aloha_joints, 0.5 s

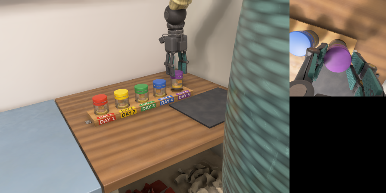R joints 137 9 -10 98 1 -37 -6, 760 -389 115, 0 0 -100, -14 -99 0, 51. Torso joints 660. Base. Camera 16 326 447, 74 -54 -40, -61 -79 -8
[2.385, 0.160, -0.176, 1.719, 0.012, -0.649, -0.104, 0.46, 0.660, 0.000, 0.000, 0.000]

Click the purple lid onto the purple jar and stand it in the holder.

[2.369, 0.162, -0.173, 1.717, 0.013, -0.634, -0.103, 0.37, 0.660, 0.000, 0.000, 0.000]
